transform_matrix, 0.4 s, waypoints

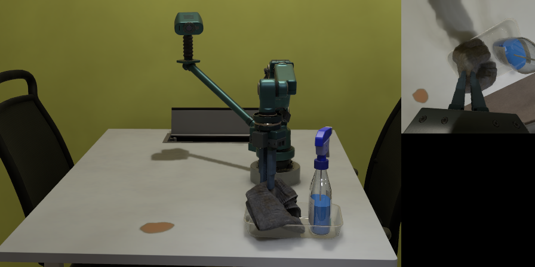R 282 239 111, 0 1 -100, -14 99 1, 9. Camera 1382 1296 614, -63 -74 -24, -76 65 -2
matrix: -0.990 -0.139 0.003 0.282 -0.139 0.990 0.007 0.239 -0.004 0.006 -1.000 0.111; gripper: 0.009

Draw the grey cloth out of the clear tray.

matrix: -0.984 -0.131 0.122 0.330 -0.130 0.991 0.017 0.177 -0.123 0.000 -0.992 0.170; gripper: 0.005
